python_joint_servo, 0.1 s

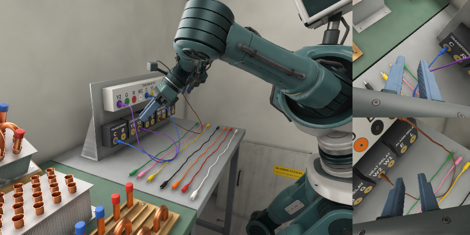R joints 117 16 -112 98 -103 92 -63, 530 -111 1066, 51 -41 -76, -63 -78 0, 22. L joints 121 43 -119 117 -113 87 -71, 506 256 1047, 52 40 -75, 60 -80 -1, 22. Torso joints 392. Base. Camera 118 815 1253, 42 -86 -30, -89 -45 2
right.servo_j([2.036, 0.287, -1.947, 1.712, -1.796, 1.607, -1.101])
right.gripper.move(0.022)
left.servo_j([2.105, 0.752, -2.084, 2.035, -1.971, 1.510, -1.234])
left.gripper.move(0.022)
torso.move(0.392)
base.move(0.000, 0.000, 0.000)

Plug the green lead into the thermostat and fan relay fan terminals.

right.servo_j([2.028, 0.366, -1.984, 1.768, -1.780, 1.660, -0.987])
left.servo_j([2.087, 0.698, -2.087, 1.966, -1.908, 1.581, -1.118])
torso.move(0.394)
